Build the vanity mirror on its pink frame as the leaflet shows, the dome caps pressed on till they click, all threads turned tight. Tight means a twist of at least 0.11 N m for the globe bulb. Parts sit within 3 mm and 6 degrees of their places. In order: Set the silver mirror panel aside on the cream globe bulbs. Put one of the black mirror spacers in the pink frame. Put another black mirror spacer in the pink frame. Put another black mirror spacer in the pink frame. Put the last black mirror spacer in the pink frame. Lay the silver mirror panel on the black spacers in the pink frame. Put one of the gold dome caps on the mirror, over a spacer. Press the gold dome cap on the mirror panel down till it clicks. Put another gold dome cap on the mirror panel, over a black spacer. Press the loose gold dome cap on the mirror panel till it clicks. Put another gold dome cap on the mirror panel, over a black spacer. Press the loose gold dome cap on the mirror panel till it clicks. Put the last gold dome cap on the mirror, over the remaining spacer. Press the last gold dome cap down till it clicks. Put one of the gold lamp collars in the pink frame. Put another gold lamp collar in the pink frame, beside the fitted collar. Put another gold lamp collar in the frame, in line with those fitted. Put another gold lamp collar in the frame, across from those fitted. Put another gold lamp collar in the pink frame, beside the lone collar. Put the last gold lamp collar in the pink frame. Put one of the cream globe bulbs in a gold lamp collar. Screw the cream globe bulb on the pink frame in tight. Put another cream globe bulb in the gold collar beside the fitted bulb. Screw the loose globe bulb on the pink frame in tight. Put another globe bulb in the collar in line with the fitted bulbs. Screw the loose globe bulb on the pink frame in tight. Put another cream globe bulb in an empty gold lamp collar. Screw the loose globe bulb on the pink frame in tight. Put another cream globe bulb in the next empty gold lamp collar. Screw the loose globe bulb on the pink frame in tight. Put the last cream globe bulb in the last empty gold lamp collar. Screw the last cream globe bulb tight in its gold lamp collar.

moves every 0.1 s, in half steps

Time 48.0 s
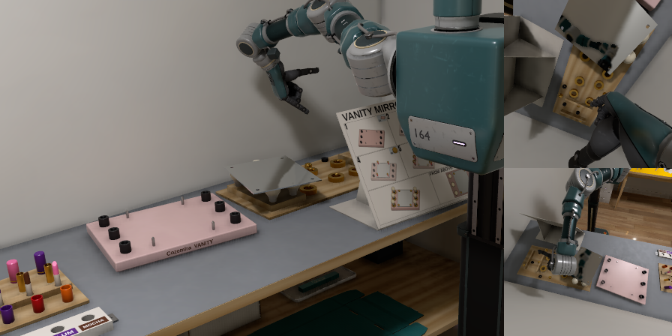C519 R542599711590529533473596490072t515488623i515606624m506544575r490540566l479539559e550539636

B436496499
B436496499
B437496499
B438496499
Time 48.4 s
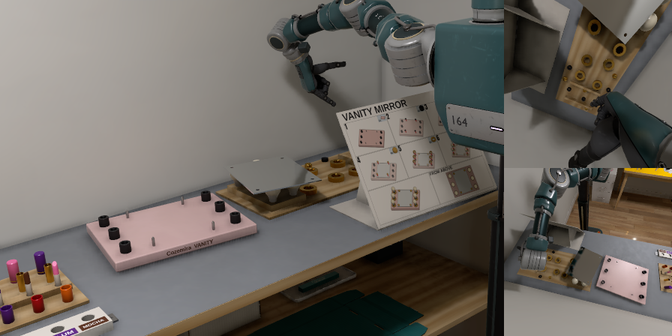C519 R562599727590529532472596490072t515488623i515606624m506544575r490540566l479539559e570539653

B439496499
B441497499
B443497499
B446497499
